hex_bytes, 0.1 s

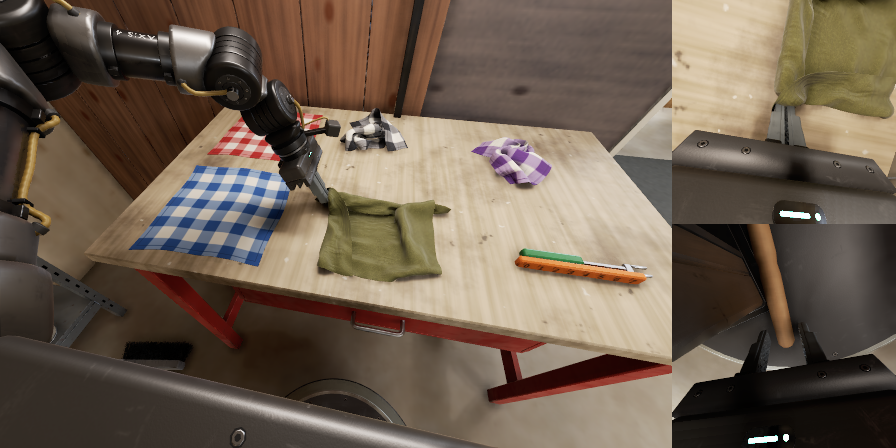R 129 970 -209, -13 99 0, 37 5 93, 40. L -28 398 410, 41 91 -7, -17 0 -98, 2. Base. Camera 1249, 0 77 64, 100 0 0

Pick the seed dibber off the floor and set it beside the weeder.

7FF7FF810800800800A28800800800800800800FFF800800800
